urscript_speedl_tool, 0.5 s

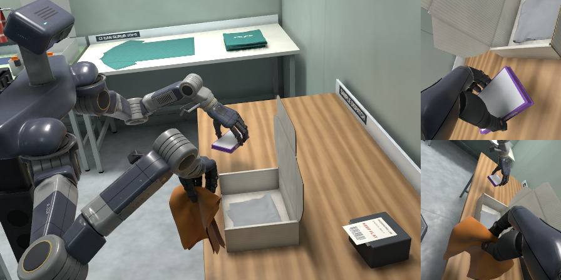R -97 594 851, 2 100 9, 20 -9 98, 0, tips 17 35 125, 21 51 126, 8 50 126, -13 47 121, -28 49 110. L -2 719 1354, 16 96 23, -82 -1 57, 77, tips 15 -1 126, 21 -93 127, 4 -93 125, -13 -90 122, -27 -92 108. Base. Camera 860, -5 47 88, 99 10 0

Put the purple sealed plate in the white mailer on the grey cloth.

speedl(in_tool([-0.001, -0.001, 0.000, 0.00, 0.00, 0.00]), a=5) # right
rq_move(255) # right
set_thumb([0.000, 0.000, 0.000]) # right
set_index([0.000, 0.000, 0.000]) # right
set_middle([0.000, 0.000, 0.000]) # right
set_ring([0.000, 0.000, 0.000]) # right
set_little([0.000, 0.000, 0.000]) # right
speedl(in_tool([0.169, -0.168, -0.042, -0.16, 0.00, -0.56]), a=5) # left
rq_move(88) # left
set_thumb([0.000, 0.000, 0.000]) # left
set_index([0.000, 0.000, 0.000]) # left
set_middle([0.000, 0.000, 0.000]) # left
set_ring([0.000, 0.000, 0.000]) # left
set_little([0.000, 0.000, 0.000]) # left
set_base([0.000, 0.000, 0.000])
